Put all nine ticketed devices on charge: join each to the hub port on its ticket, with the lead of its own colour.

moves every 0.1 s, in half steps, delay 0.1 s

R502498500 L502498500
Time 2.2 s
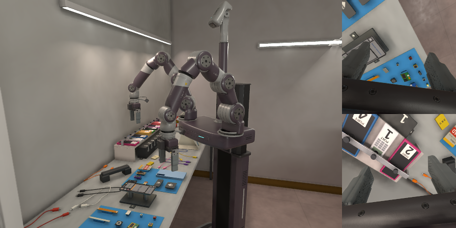C512 R438589616500600500552500415094e488485605 L496607475501600500553500415094e532493495

R502492498 L502494500
R502478498e500482500 L502480498e500482500
R504462501e500464500 L502462498e500464500
R504452501e502456500 L502452500e502454500
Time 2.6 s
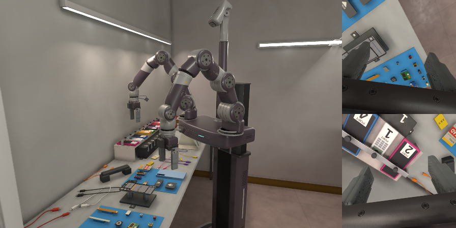C512 R438586616501600500552499415094e488483605 L496603475501600500553500415094e533492495

R504450501e502458498 L504452501e504456501
R502454498e500458498 L504454499e502458500
R502462498e496460501 L502462498e497462497
R502476498e491470502 L502476500e493472496
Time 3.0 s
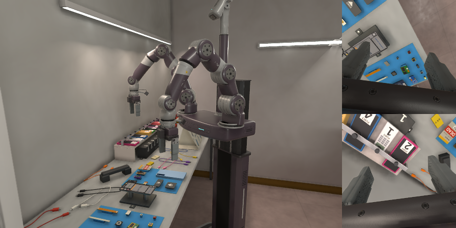C512 R438576616500600500552500415094e489474605 L496593475500600500553500415094e533482495

hold
hold
R504498501
hold
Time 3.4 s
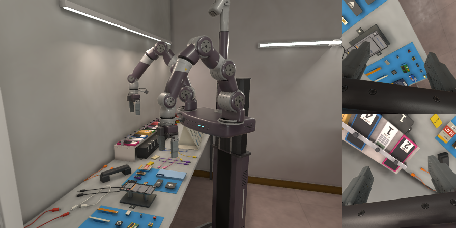C512 R438575616501600500552499415094e488470605 L496592475501600500553500415094e532479495

hold
B500500498
B499498491
B498496481
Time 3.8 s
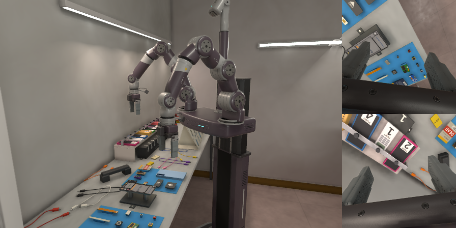C512 R438574616501600500552500414094e488470606 L496592476501600500552500415094e532478495

L502498502 B497495470
B496493459
B495491450
B494490442
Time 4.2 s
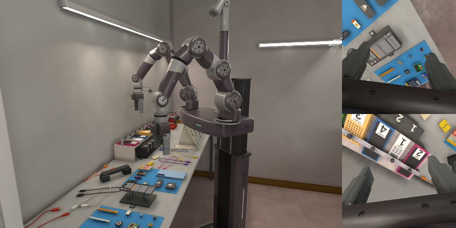C512 R444574632501600500543500410094e492470614 L487592486501600500543500410094e526478500

B493489435
B493488429
B492487425
B492486422
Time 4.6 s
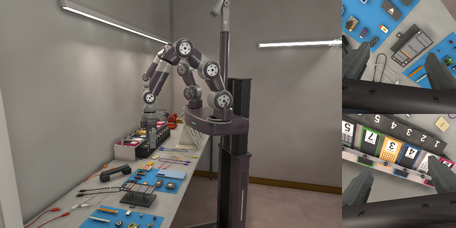C512 R460574660500600500524499403094e503470633 L473592509501600500524500403094e514478514

B492486421
B491487421
B491487424
B492487428
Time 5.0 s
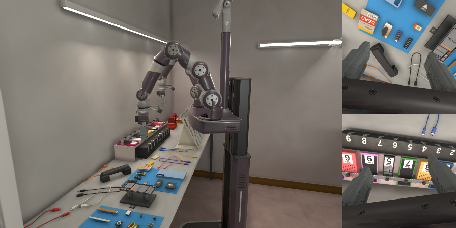C512 R486575689500600499500499400094e521470652 L462592539501600499500499400094e504478534

B493488433
B494490439
B495491446
B496492455
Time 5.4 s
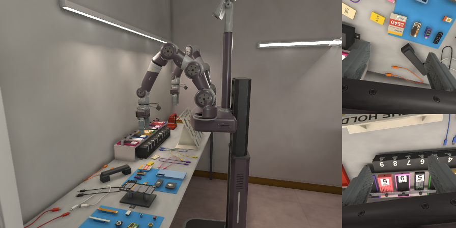C512 R512575708500600499480499402094e540470665 L459592565500600499481499402094e499479553

B497494465
B497496476
B498497487
B500496496
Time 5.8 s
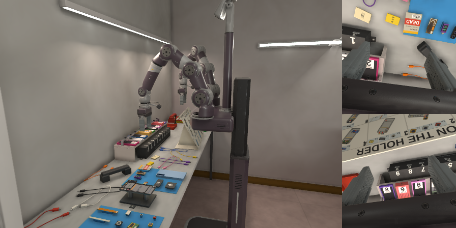C512 R526575715500600499471499404094e551470670 L460592578500600499471499404094e498479563

B502488500
B504475501
B507461501
B508451500
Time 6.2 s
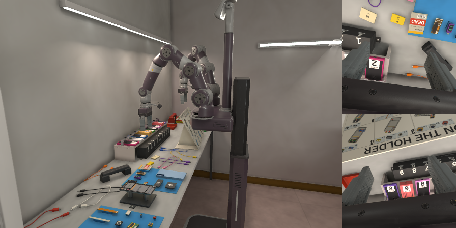C512 R527574720500600500471500404094e553470676 L460592583500600500471500404094e499479569

B509445500
B509445500
B508448501
B507455501
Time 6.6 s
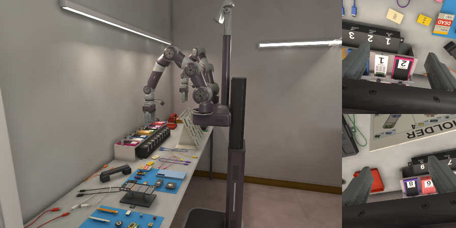C512 R531575747500600499471499404094e556470698 L464591610500600499471499404094e502479592

B506466500
B503479500
hold
hold
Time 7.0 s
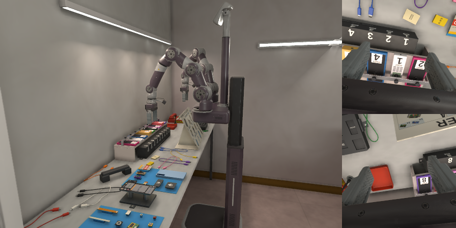C512 R533575759500600499471499404094e558470713 L466592623500600499471499404094e504478607

hold
hold
hold
hold
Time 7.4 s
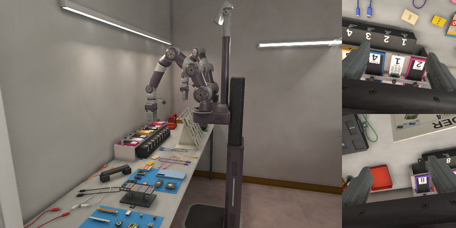C512 R532574757500600500471500404094e558470714 L466592621500600500471500404094e505478607

hold
hold
hold
hold
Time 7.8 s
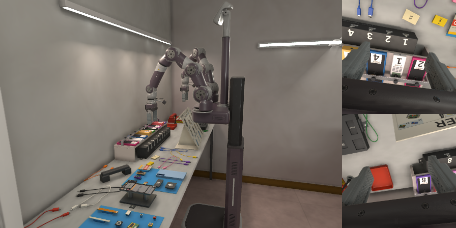C512 R533574758500600499471499404094e558470714 L466592621500600499471499404094e505478608

R489512477500500500460 L508524512500502500460
R474528458500500500460 L517550526500504500460
R464540441502502500460 L521570535500504500460
R458546428500502500464 L524580540502504500464
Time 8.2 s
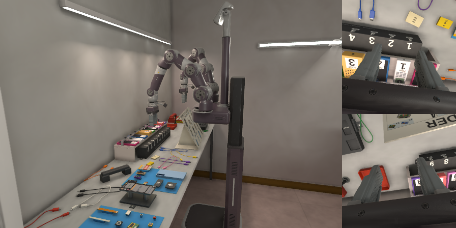C512 R529579752501600500470500404052e556470713 L468599625500600499470499405048e502482610

R456548421 L528586543502506500500
R454550420500500502500 L528586543502506500500
R456550421 L527586545502506500500
R456550421500502502500 L529586545
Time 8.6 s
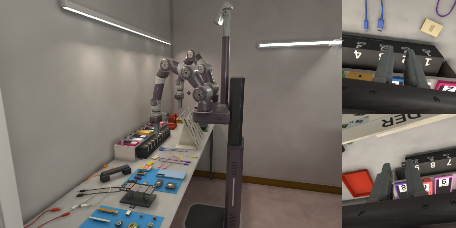C512 R519590736501600500470500405025e547473710 L473618635501600499466500406022e496494621

R453550422 L528580541502504502500
R453550422 L523572536502504502500
R454550420498502502500 L517554526502504500500
R454550420 L513534517
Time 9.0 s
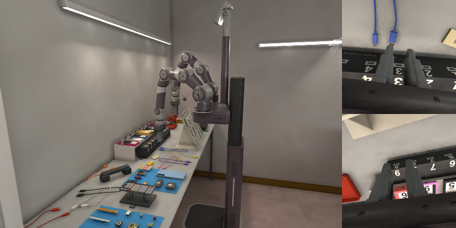C512 R509601719501600500469501405025e535479706 L478635644500600499463499407022e494510632

R456550421 L507516508
R456550419
R456550419495502493500
R458550419492502482500
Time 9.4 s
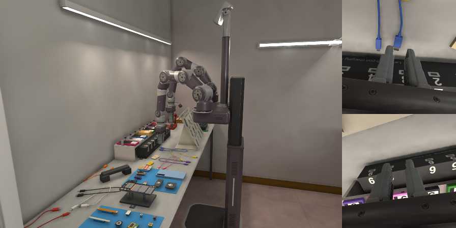C512 R499613703502600500468501405025e522488697 L479638646500600500462500407022e494514635

R460550420489502473500
R462548420488502471500
R465544427490502481500
R467540436495500493500
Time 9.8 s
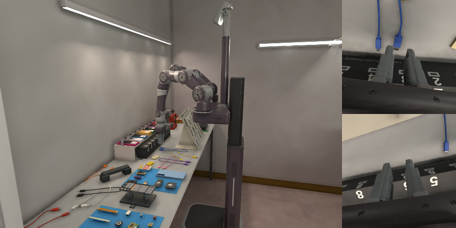C512 R490623686522597493466501406025e509502688 L479638646500600500462500407022e494514635

R474530451498500500500
R482520468
R491508484
L502498500
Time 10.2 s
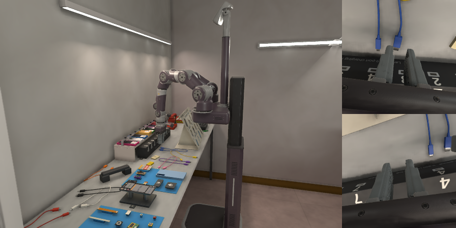C512 R485630677523597492466500406025e504512681 L479638646500600500462500407022e494514635

hold
hold
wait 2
R502498498 L502498498
hold
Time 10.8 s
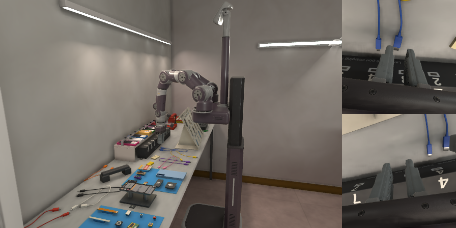C512 R485630676523597492466500406025e504512681 L479638646500600500462500407022e494514635

hold
L509520498500502500503
L513542497500504500500
L511550498
L504546499
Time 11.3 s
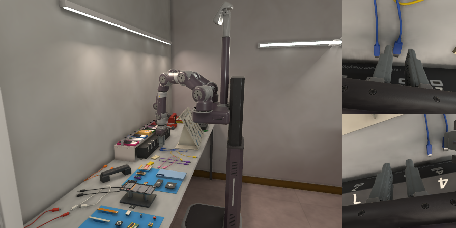C512 R485629676523597492466500406025e504512681 L480644645501600500461500408025e493518636

L502538498
L502526498
L502516498
L502510498
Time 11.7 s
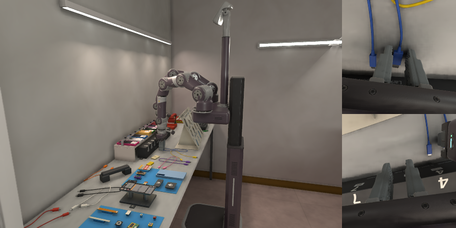C512 R485630676523597492466500406025e504512681 L481652645501600500461500408025e492526637

L502506498
hold
hold
L502500500500500500475
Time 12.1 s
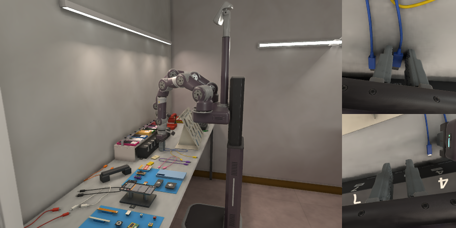C512 R485629676523597492466500406025e504512681 L481653645500600500461500408025e492528637

hold
hold
hold
R502500490 L501488496
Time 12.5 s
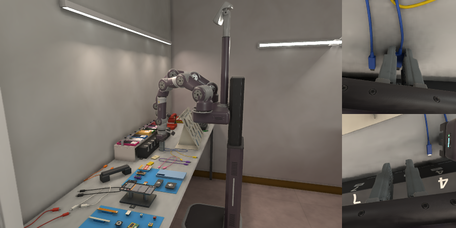C512 R485630676523597492466500406025e504512681 L481653645500600500461500408014e492528637

R501502476 L500466490
R501500457 L501452469
R501496441 L500450443
R500500434 L499462428
